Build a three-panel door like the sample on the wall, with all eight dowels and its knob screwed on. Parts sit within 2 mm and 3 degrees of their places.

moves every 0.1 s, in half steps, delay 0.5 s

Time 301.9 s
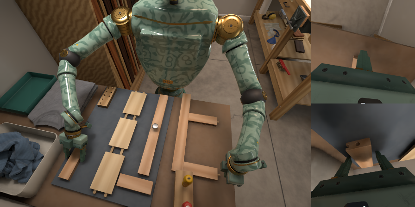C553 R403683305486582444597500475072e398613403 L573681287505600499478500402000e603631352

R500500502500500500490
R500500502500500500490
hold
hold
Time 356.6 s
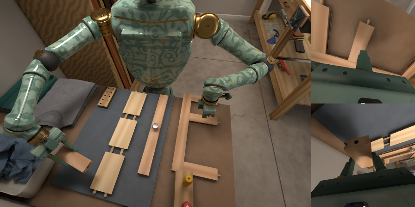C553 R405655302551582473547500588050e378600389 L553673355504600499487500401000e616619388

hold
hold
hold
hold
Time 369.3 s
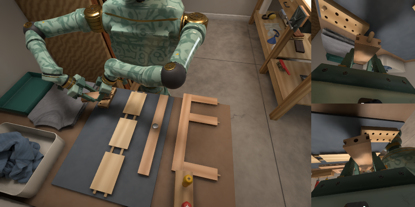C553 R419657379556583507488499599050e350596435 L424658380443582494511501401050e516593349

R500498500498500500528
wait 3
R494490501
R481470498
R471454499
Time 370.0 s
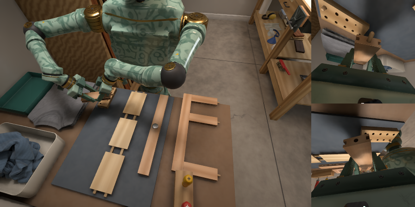C553 R419657379556583506488500599078e350596435 L424658380443582494511501401050e516593349

R467450499
R460460505502500501500
R448476514506502507500
R438488527507502511500 L500498500
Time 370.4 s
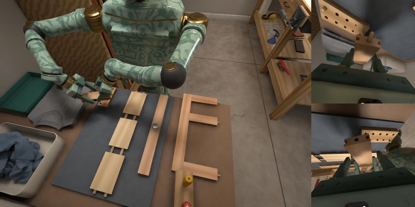C553 R417654378556583506488500599078e350595437 L424658380443582494511501401050e516594349

R432492534507502513500
R431514541506500509500
R441548548502500501500
R453576554497498495500
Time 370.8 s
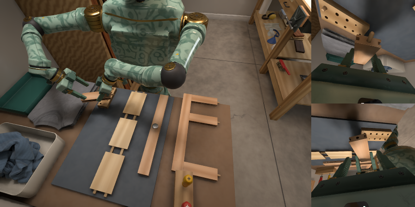C553 R408646380554584507489499599078e349592442 L424658380443582494511501401050e516594349

R464588556493498489500
R471580550493498489500 L501490504510492498500
R474560539 L500476508526478496500
R481536525498500499500 L498466517546462493500
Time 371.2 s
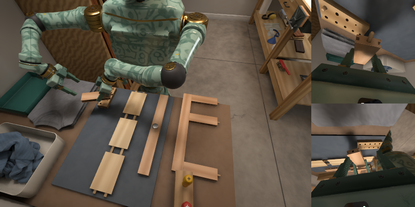C553 R394650388550586509490495599078e349592452 L424658380443582494511501401050e516593349

L496464526564448491500
L496464534573440487500e503546503
R502500500500500500500 L496468538576438482500
L498474546575438478500
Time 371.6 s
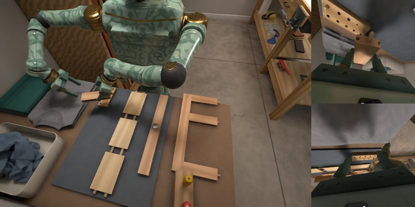C553 R387666398555583507488499599078e350593461 L424656381444583497518509402050e516593349

L499476549575440477500
R500498502 L502478553574442473500
L507480556575444468500
L510486559576446466500
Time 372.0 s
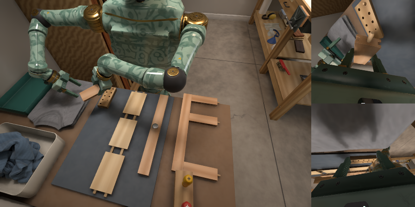C553 R386668399556583506488500599078e350593462 L423649388450585518557547433050e517601349

L513492563575448462500
L515502564573450460500e510582533
L519514565571454459500e516590542
L519530553556466467500
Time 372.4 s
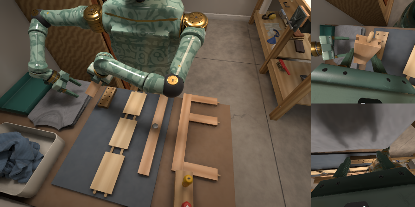C553 R386668399556583506488500599078e350593462 L423644398454579542585553494050e516611352

L512544534532482480500
L506542517512494491500
L502522508
hold
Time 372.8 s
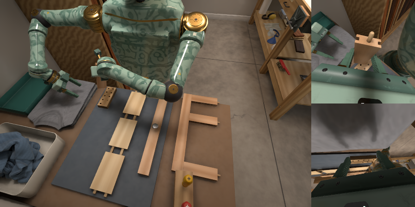C553 R386668399556583506488500599078e350593462 L426644412456563564588515546050e518628359

hold
hold
hold
hold
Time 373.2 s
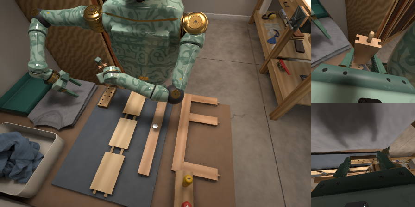C553 R386668399556583506488500599078e350593462 L428652417456557569584499554050e521636363

hold
L510502491
L521506483498500500500
L521510483
L516510488
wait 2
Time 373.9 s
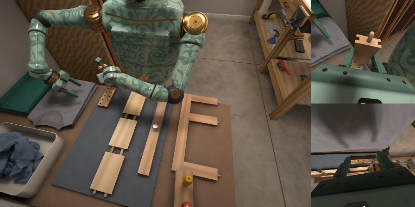C553 R386668399556583506488500599078e350593462 L428652416456558569584500554050e521636363

L500500500
hold
hold
L500504502
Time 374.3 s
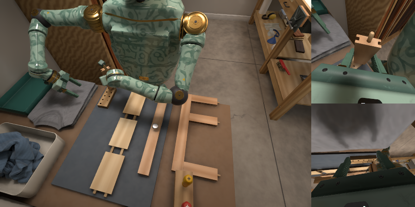C553 R386668399556583506488500599078e350593462 L431654413456558569584500554050e525636362

L500508502
L502510500
L502510500
L500510500
L500512500498500500500
L500514500
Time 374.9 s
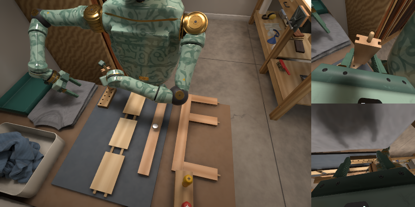C553 R386668399556583506488500599078e350593462 L431655413456558569584500554050e525636362

L500516500
L500518500
L500520500
L500498500500500500500
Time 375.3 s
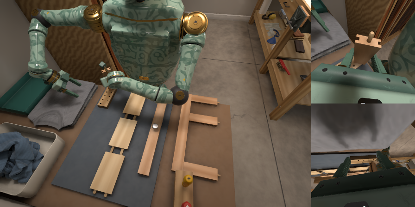C553 R386668399556583506488500599078e350593462 L431656413456558569584500554050e526637363

L498496500498500499500
L498496500
hold
hold
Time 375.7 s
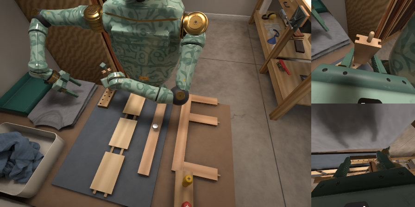C553 R386668399556583506488500599078e350593462 L432657413456557569584501554050e526638363

hold
L500488500
L500478502498500500500
L499470502
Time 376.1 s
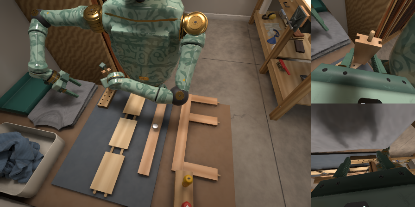C553 R386668399556583506488500599078e350593462 L431657413456558569584500554050e526637363

L498468500
L500458500
L502450501
L502448501
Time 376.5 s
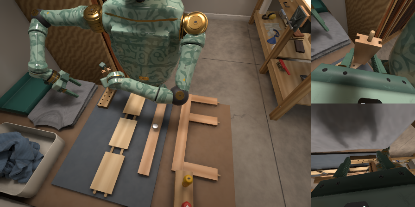C553 R386668399556583506488500599078e350593462 L431655413456558568584501554050e525636362

L500454502
L500470502
hold
hold
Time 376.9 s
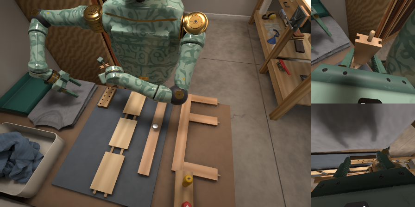C553 R386668399556583506488500599078e350593462 L431647413456559568584501554050e524632360

hold
B500504500
B501516500
L504498499500500500500 B502531500
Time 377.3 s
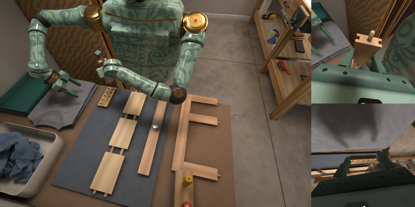C553 R386668399556583506488500599078e350593462 L431640413456559568584501554050e522629358

B502544500
B503553500
B503555499
B503550499
B502540500
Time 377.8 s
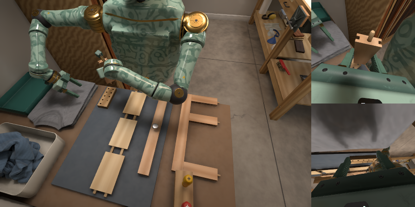C553 R390668398556583506488500599078e356593460 L434641413457559568585501553050e528629356

B501525500
hold
hold
hold
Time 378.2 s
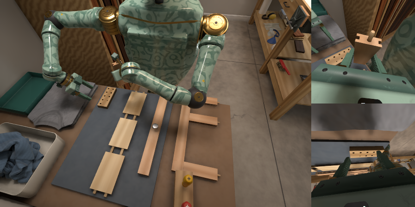C553 R411668392556583506489500599078e377593454 L456640406456559568584501554050e549629350

hold
hold
hold
hold
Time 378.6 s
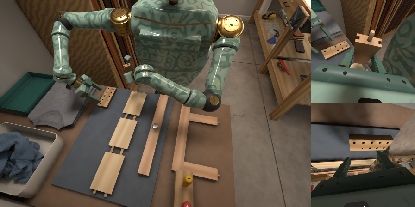C553 R420668389555583506489500599078e383593452 L465640404456559568584501554050e555629348

hold
hold
L500492484508484482500
L502490465516468463500
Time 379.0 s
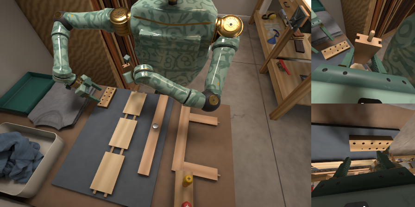C553 R420668389556583506489500599078e383593452 L465640404456559568584501553050e555629348

L518500438523452447500
L539516419527442438500
L560526404531436437500
R504496499 L571530401531434439500
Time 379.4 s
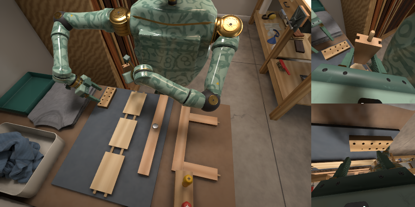C553 R419668390556583506489500599078e383593452 L464640404456559568584499554050e555629348

R519480492501502504500 L580534403530436444500
R536464479502504510460 L587534406528436446500
R567460462502508516460 L594536408527436450500e594506505
R594466447503510520460 L596536412526436455500
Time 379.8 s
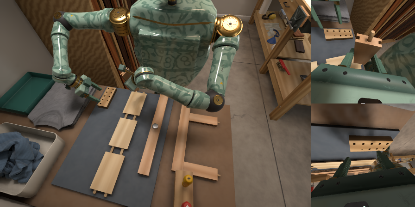C553 R419668390556583506489500599078e383593452 L469642389457565563551460576050e564627344

R609474440503510520463 L599534415527438457500
R611482439502510518500 L600532417527438459500
R611490439500510518500e518508364 L603532423526436463500
R613494437500510518500e531504353 L608534425527436465500
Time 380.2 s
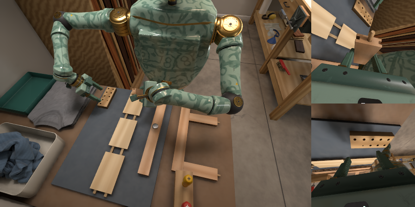C553 R424663386552585506491499600046e382593449 L486649369456569557491434574050e584627344

R613496437500510518500 L611534429527436467500
R613500437500510518500 L609532431528436469500
R613504437500510518500 L613532437528434469500
R613506437500512518500 L615532440528434471500
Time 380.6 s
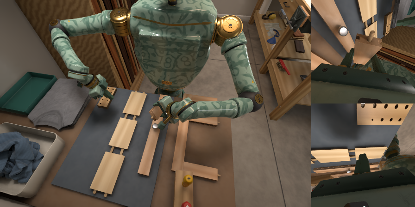C553 R447658374540592504498496600000e384596425 L507656351453573550442432544050e603627348

R613508437500512518500 L616534444527432473500
R613514437498510519500 L618536450527430475500
R611518437498510519500 L617538456528428477500
R609524438498510519500 L618540462530426479500
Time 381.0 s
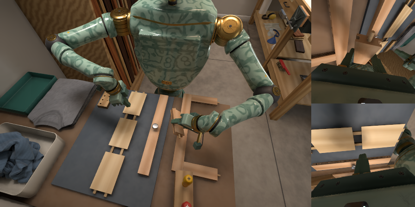C553 R471658361527596503505496600000e398596393 L530663336449575541417445497050e620624355

R605536439498510517500 L616546471530422481500
R596546445498510517500 L610550480529422485500
R571552461498506511500 L585548496526434488500
R540548476497502505500 L555542506519450492500
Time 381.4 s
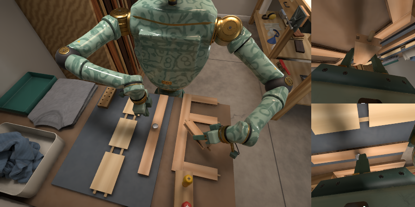C553 R495661347513599501513497599000e425593370 L555671325446578530423467445050e632620365

R514532489 L522524507511472493500
L507508503
L500500500500500500500
hold
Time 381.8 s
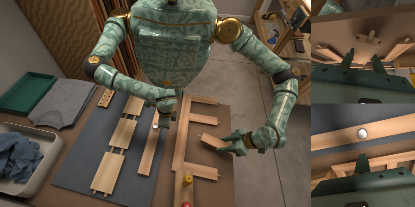C553 R517668336501600501520499598000e453597363 L578681319443580516463492408050e640617374

R498500500 L499498502
hold
hold
hold
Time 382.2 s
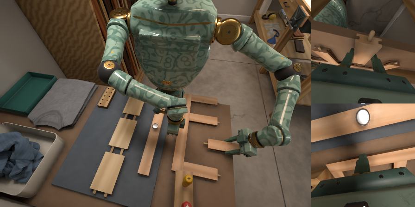C553 R520674334500600500521500598000e456600363 L583686320443581512479500402050e642617376

R506516501 L484496504
R512532499 L465496508500500498500
R510542500 L448496514
R502544500 L442498516
R500542500 L446500515
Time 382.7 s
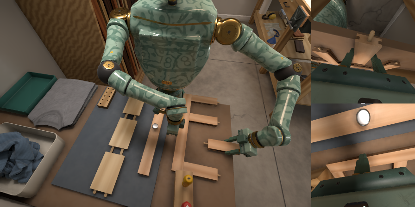C553 R520674333500600500521500598000e456600363 L583686320443581512479499402050e642617376

R500536502500500498500 L454502513
R500522502 L463504509
L469504507
L482502504
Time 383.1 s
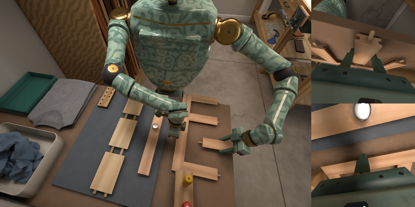C553 R521682333500600500521500598000e459606364 L574685322444582512479499402050e640619375

L495500503
hold
L500498502
hold
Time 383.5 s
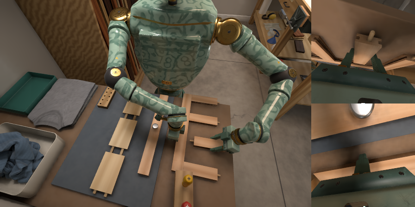C553 R522687333500600500521500598000e460610364 L565686324444582512479500402050e638622374

L496498501
R502500500 L492498502
R504500499 L488498503
R506498501 L489498505
R506498501 L489498505
L491498504
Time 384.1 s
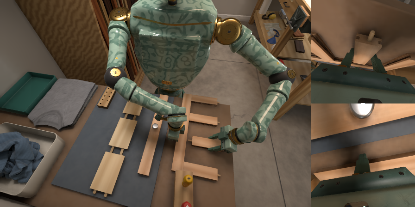C553 R522687333500600500521500598000e460610364 L565687325444582512479500402050e638623374

R504500499 L490498502
R506498499 L488500503
L486500503
R508498500 L483498506
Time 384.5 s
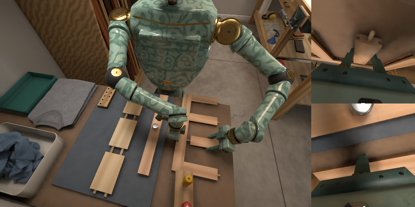C553 R523687333500600500521500598000e461610364 L562686325444582512479499402050e637623373

R510498500 L479498507
R512498499 L479498507
R499500502500500500500 L500498500500500502500
R499498502500500498500
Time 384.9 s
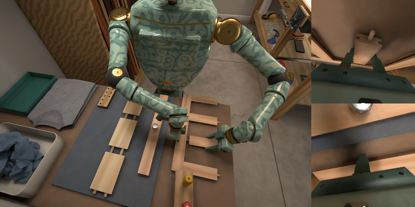C553 R523687333500600500521500598000e462610365 L561687325444582512479500402050e636624373

hold
hold
R500500502
hold
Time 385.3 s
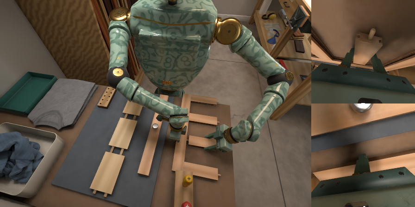C553 R523687333499600500521500598000e462610364 L560687326445583512479500402050e636624373

L500498502499502502522
hold
hold
hold
L504494499
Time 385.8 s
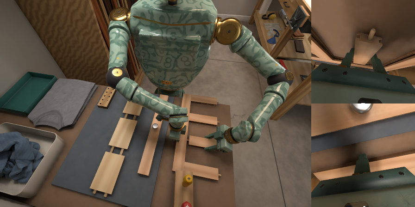C553 R523687333500600500521500598000e461610365 L560687325445582512479500402050e636624373

L522478497
L537464491499500502500
L531460484491504514500
L513460476480508527500
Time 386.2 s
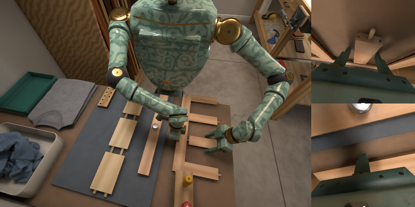C553 R523687333500600500521500598000e461610365 L560687325444582512478499402072e636624373

L486456468467508543500
L464450461455506554460
L457444455448502559460
L460438452446494558460
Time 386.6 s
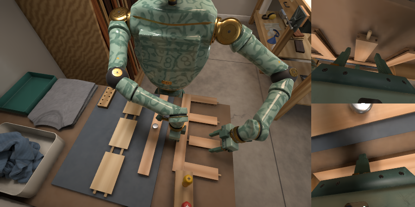C553 R523687333500600500521500598000e461610365 L566681323441580510478496403072e640620375

L467436448447482555460
L477434446450472551500
L489438443453462544500e453590552
L501442442458454539500
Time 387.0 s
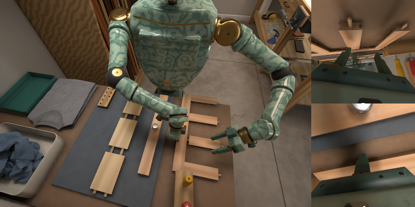C553 R523687333500600500521500598000e461610365 L560670315417555493481460410040e641623380

L515448443465446533500
L526456445471440525500
L536472451481436515500
L539484458492438508500
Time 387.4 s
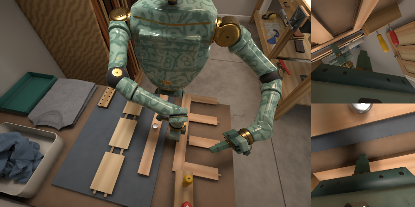C553 R523687333500600500521500598000e461610364 L555657304408515464515429431000e635638389

L540496468500444502500
L538504477505452497500
L533512484511458493500
L533516490516462490500
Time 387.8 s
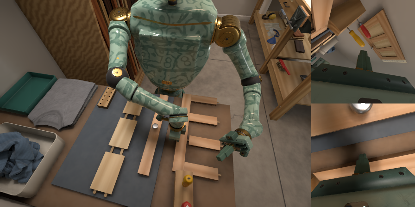C553 R523687333500600500521500598000e461610364 L561649292429490430550423461000e622653399

L534522496522466487500
L533530502527470483500
L532538507532474478500
L532544513537478475500
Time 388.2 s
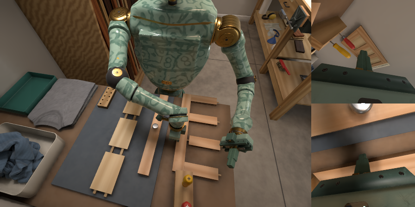C553 R523687333500600500521500598000e461610364 L569650286458494409559422478000e624652401

L530548524543482472500
L529552534548488470500
L525554544552498469500
L521556553554508469500
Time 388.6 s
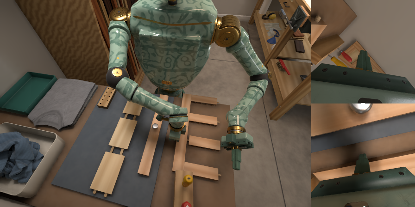C553 R523687333500600500521500598000e461610365 L575656286479515403554420476000e635640393

L515556562558518468500
L511554573560530467500
L509554582563544469500
L505552585559552472500
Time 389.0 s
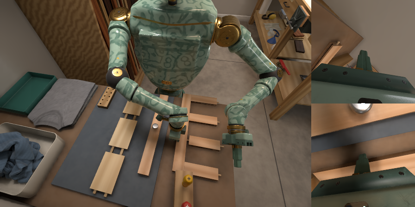C553 R523687333500600500521500598000e461610365 L581667293494548413540421453000e640631388

L500546572546548479500
L496538552532538488500
L496522528518520496500
hold
